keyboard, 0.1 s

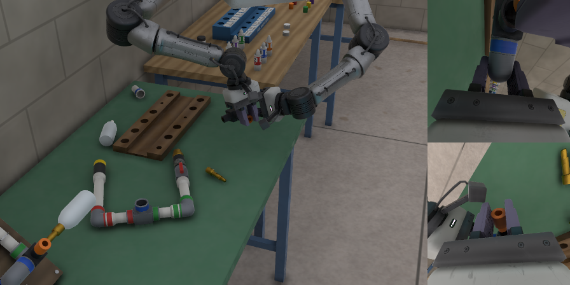R 82 774 1348, 25 96 -15, -85 14 -50, 23. L 93 793 1463, -83 29 48, -24 -96 15, 34. Base. Camera 1730, -1 53 84, 100 3 0

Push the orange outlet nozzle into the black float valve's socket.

R> w1 x22 L> x34
